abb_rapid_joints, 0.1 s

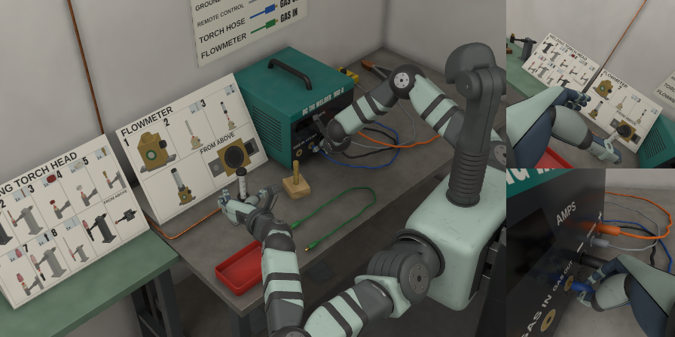R joints 117 14 30 91 57 14 104, 619 -271 61, 73 12 -68, -14 -94 -31, 3, tips 12 28 104, 13 50 105, 6 37 54, -8 35 48. L joints 148 84 46 139 30 25 22, 491 202 296, 51 -83 -23, -83 -54 13, 81, tips 13 10 103, 18 -89 104, 3 -89 105, -11 -90 102. Torso joints 723. Base. Camera -298 1012 1322, 52 -56 -65, -76 -65 -6
T_ROB_R: MoveAbsJ [116.7,13.6,30.1,91.1,56.7,13.6,103.6], vmax, fine, tool0;
T_ROB_R: g_MoveTo 2.7;
T_ROB_R: Set_thumb [12.1,28.0,104.3];
T_ROB_R: Set_index [13.2,49.7,105.2];
T_ROB_R: Set_middle [5.6,36.8,53.7];
T_ROB_R: Set_ring [-8.2,34.6,48.3];
T_ROB_L: MoveAbsJ [148.5,83.5,45.7,138.7,29.6,25.5,21.7], vmax, fine, tool0;
T_ROB_L: g_MoveTo 80.6;
T_ROB_L: Set_thumb [12.6,10.3,103.3];
T_ROB_L: Set_index [17.8,-89.0,104.3];
T_ROB_L: Set_middle [3.4,-89.5,105.3];
T_ROB_L: Set_ring [-10.6,-90.1,102.1];
Set_torso [722.8];
Set_base [0.0,0.0,0.0];

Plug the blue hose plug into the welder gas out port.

T_ROB_R: MoveAbsJ [116.6,13.4,30.2,90.5,56.8,13.4,103.6], vmax, fine, tool0;
T_ROB_R: g_MoveTo 0.0;
T_ROB_R: Set_thumb [15.6,48.0,96.8];
T_ROB_R: Set_index [16.6,30.2,96.7];
T_ROB_R: Set_middle [5.6,37.3,53.0];
T_ROB_R: Set_ring [-8.2,35.2,47.6];
T_ROB_L: MoveAbsJ [148.4,83.5,45.7,138.7,29.6,25.5,21.6], vmax, fine, tool0;
Set_base [0.1,0.0,0.0];
